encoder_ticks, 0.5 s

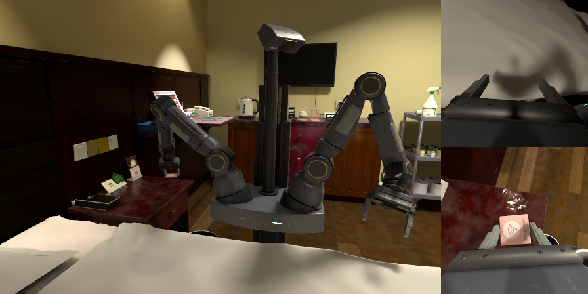R joints 87 29 -42 104 21 13 32, -243 -593 69, -52 -16 -84, -29 96 0, 65. L joints 83 6 -1 132 58 58 45, 246 400 133, 72 -29 -63, -16 -95 26, 110. Torso joints 268. Base. Camera 1157 125 559, -94 -28 -21, -28 96 -1
3043,2383,1572,3227,2284,2199,2413,65,2987,2117,2032,3549,2708,2710,2561,110,268,0,0,2048

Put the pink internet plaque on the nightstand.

3194,2503,1602,3112,2325,2265,2505,57,2987,2115,2032,3550,2708,2710,2563,110,268,0,0,2048
